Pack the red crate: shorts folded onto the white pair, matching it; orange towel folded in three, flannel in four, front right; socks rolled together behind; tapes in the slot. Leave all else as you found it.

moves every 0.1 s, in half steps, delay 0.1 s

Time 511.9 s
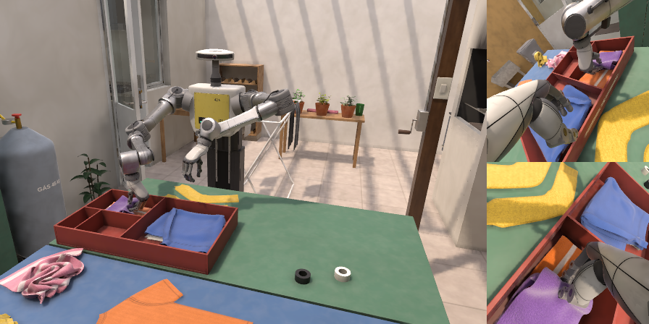C520 R377684604452586515583551475008t515529634i525551635m509556637r488552632e366618685 L445648611506600507568491573034t514474634i525424635m507424635r488423632e544567642

R503504503501500504500t505538485
R502504502t505538485
R504502501t505538485
R503502503500500502500t505538485
R501500504t505538485
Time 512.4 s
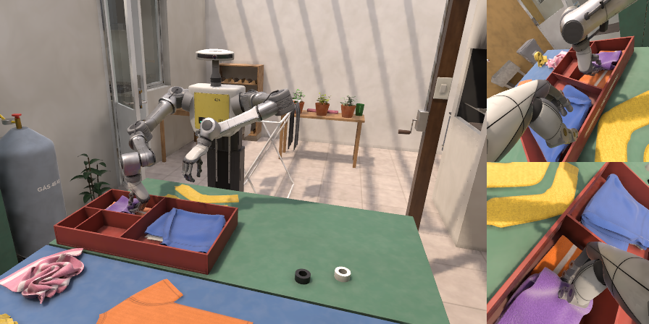C520 R378685603450585515582552476008t515529634i525551635m509556637r488552632e368618684 L445648611506600507568491573034t514474634i525424635m507424635r488423632e544567642

R501500504500500502500t505538485
Rt505538485
Rt505538485
Rt505538485
Rt504538486
Rt504534489i496486493m496488493r500501500
Rt503524495i499500499m497496496r500505500
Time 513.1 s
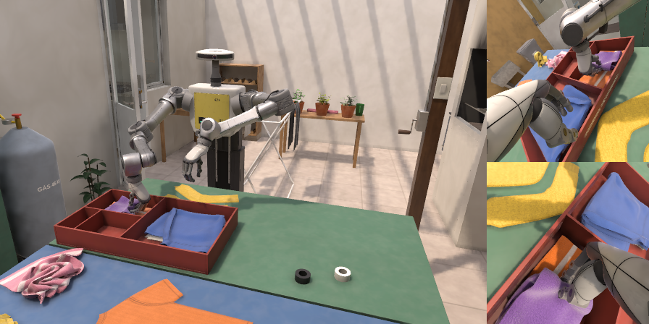C520 R378686603449585516581553476008t515529635i525551635m509556637r488552632e368618684 L445648611506600507568491573034t514474634i525424635m507424635r488423632e544567642

Rt502514499i501509502m498503498r500508500
Rt502511499i501509501m500503498r500508500
Rt502511499i500503499m500500497
Rt502512498i499499498m500496497
R501496504t502509497i499501497m500498496r500504500
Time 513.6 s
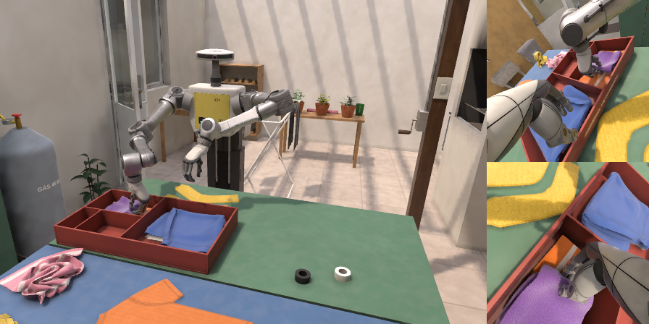C520 R378686603449585516581553476015t516534636i526564637m507565637r488561631e368618684 L445648611506600507568491573034t514474634i525424635m507424635r488423632e544567642

Rt502511497i499498497m500495496r500501500
R501496504t501507497i499501497m499497496r500504500
R501496504i499501499m499497498
Rt500501498i499504500m499501498r500506500
R501496504i500503500m500500498
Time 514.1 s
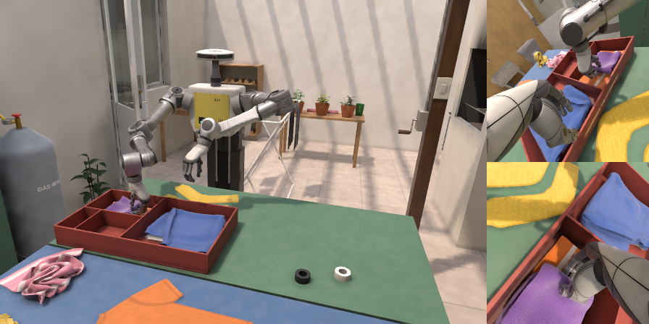C520 R378685603449585516581553476015t516536634i524568634m506568635r488566631e368618684 L445648611506600507568491573034t514474634i525424635m507424635r488423632e544567642

Rt500497498i500506500m500503498r500506500
R501496504498498500500t499495499i500507500m501505499r500506500
Rt499494499i500504501m501505500
R499498504t499496500i501505501m501505501
Rt500503500i500500501m500501501r500498500
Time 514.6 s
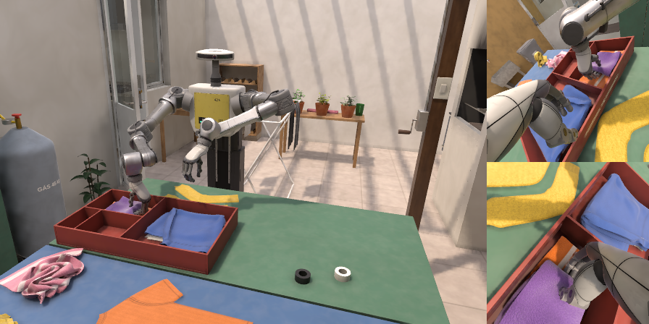C520 R378685603449585515581553476029t515530632i524576635m507574633r488574631e368618684 L445648611506600507568491573034t514474634i525424635m507424635r488423632e544567642

Rt501512499i500495500m500497501
Rt502521495i499489497m499494499
Rt501520494i499489497m500494499
Rt500509497i500495499r500499500
R501496504t499505499
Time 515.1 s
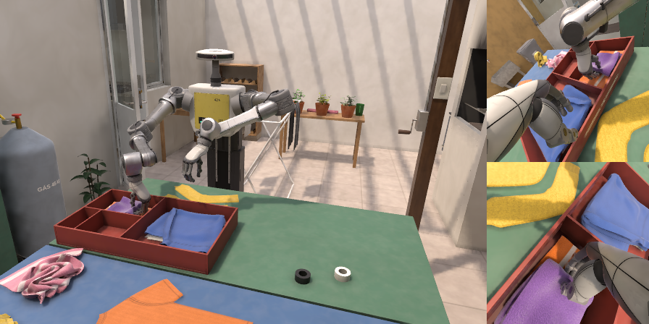C520 R378685603449585515581553476013t518543631i524571634m507572634r488571631e368618684 L445648611506600507568491573034t514474634i525424635m507424635r488423632e544567642

R505496503500500498500t498498501i500499500m500499500r500501500
R509494502499502496500t498489503i500502501m500502501r500503500
R512492499499502496500t497486502i500504501m500503501r500504500
R514490499499500494500t498488502m500502501
R514488499498500492500t499492500i500503500m500502500r500502500
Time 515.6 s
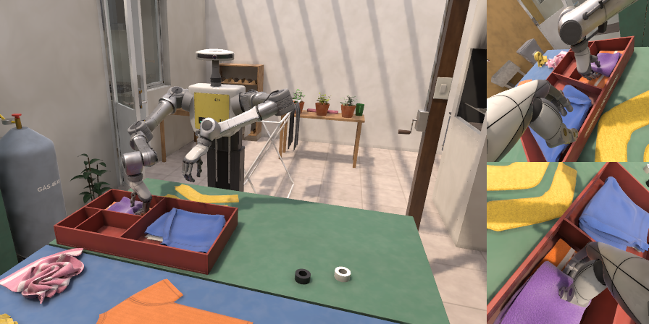C520 R381684603452586515583550475030t515528634i524574635m507575635r488575631e368618684 L445648611506600507568491573034t514474634i525424635m507424635r488423632e544567642

R512484499498500490500t500497500
R508482500496500491500r500502500
R505480503496500489500i500501500m500501500
R503478503496500489500
R501476504497500488500
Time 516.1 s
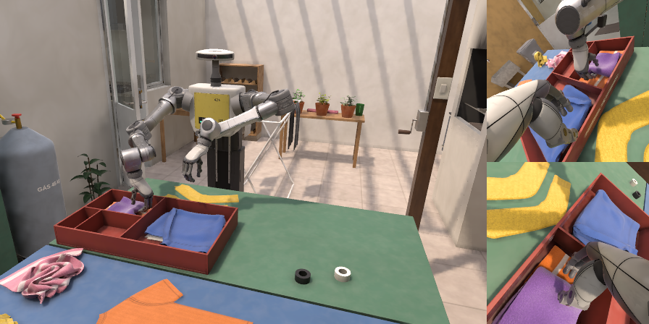C520 R384680602460591512587542474035t514525634i525576635m507576635r488577631e365618685 L445648611506600507568491573034t514474634i525424635m507424635r488423632e544567642

R499478504497500488500e490488500
R499480504498500490500
R500484502498502492500
R498488502499502494500
hold
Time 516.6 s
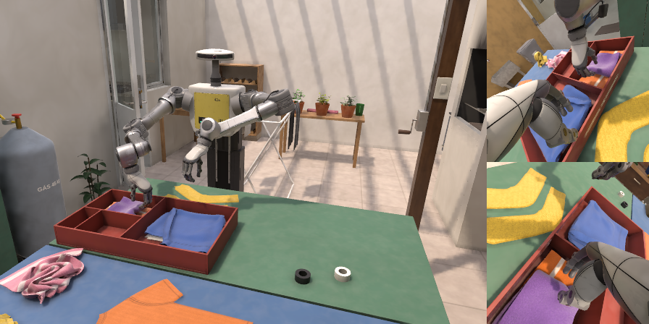C520 R384676602467594510590534473035t514525634i525576635m507576635r488577631e362616686 L445648611506600507568491573034t514474634i525424635m507424635r488423632e544567642

hold
R501498504
hold
R501494504
R499486506497502497500
R496476509497504495500
R492468512496506491500
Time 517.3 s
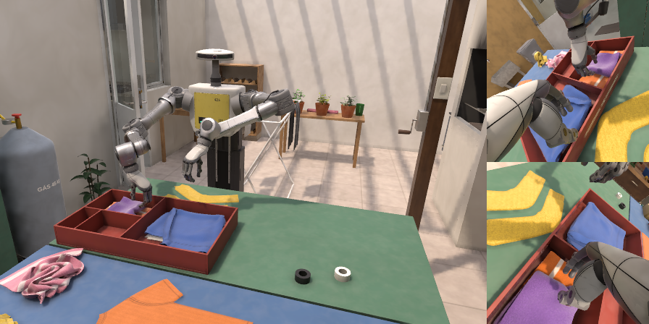C520 R384674602469595510590532471035t514525634i525576635m507577635r488577631e359616687 L446648611506600507568491573034t514474634i525424635m507424635r488423632e544567642

R491460514496510489500
R490456521496516489500
R489454525496520489500
R485456528496524489500
R482460532496528491500
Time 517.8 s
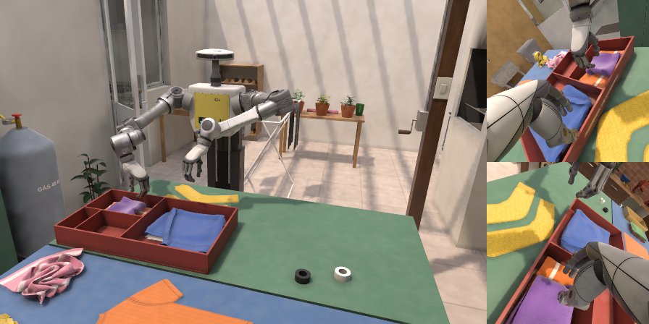C520 R382663606479597509588522458035t514525634i525576635m507577635r488577631e348618695 L445648611506600507568491573034t514474634i525424635m507424635r488423632e544567642

R481462535496532491500
R481466537496534493500
R481472535497532495500
R484480530499528496500
R489486525499522496500
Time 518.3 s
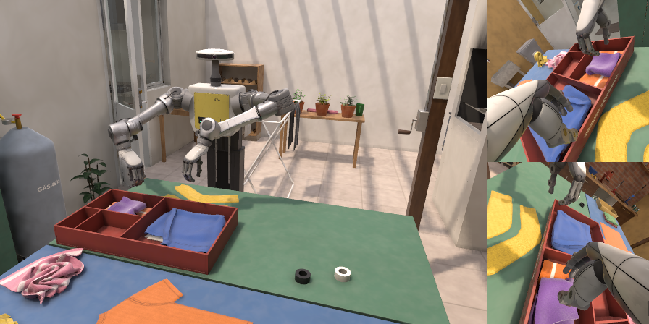C520 R377654615488599509573515433035t514525634i525576635m507577635r488577631e337621707 L445648611506600507568491573034t514474634i525424635m507424635r488423632e544567642

R494492518500514498500
R498494509500506500500
hold
hold
hold
